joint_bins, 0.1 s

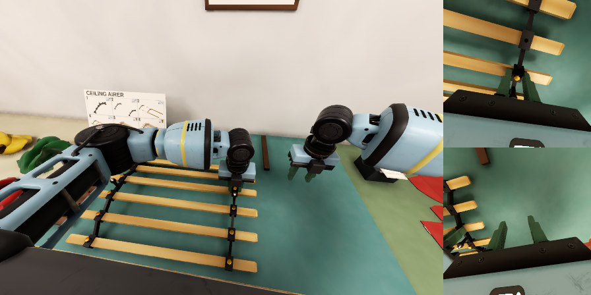R joints 115 43 -97 105 91 -85 61, 486 -201 158, 0 0 -100, 1 -100 0, 44. L joints 102 13 -93 92 81 -85 81, 460 3 87, -1 -1 -100, 3 -100 1, 24. Torso joints 445. Base. Head 8 44. Camera 173 11 562, 71 10 -69, 14 -99 0

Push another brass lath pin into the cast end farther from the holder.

128 128 128 128 128 128 128 103 131 131 130 132 131 125 129 56 128 128 128 128 128 128
